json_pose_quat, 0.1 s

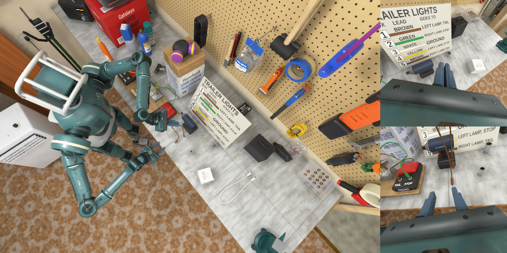R 458 -98 113, 46 71 -54, 84 -55 -1, 40. L 557 0 309, 78 14 -61, 18 -98 0, 2. Base. Camera 682 -325 1274, -5 32 -95, 99 16 0
{"right": {"position": [0.458, -0.098, 0.113], "rotation": [0.234, -0.773, -0.413, -0.421], "gripper": 0.040}, "left": {"position": [0.557, 0.000, 0.309], "rotation": [0.040, -0.894, -0.078, -0.439], "gripper": 0.002}, "base": [0.000, 0.000, 0.000]}

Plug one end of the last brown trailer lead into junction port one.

{"left": {"gripper": 0.000}}
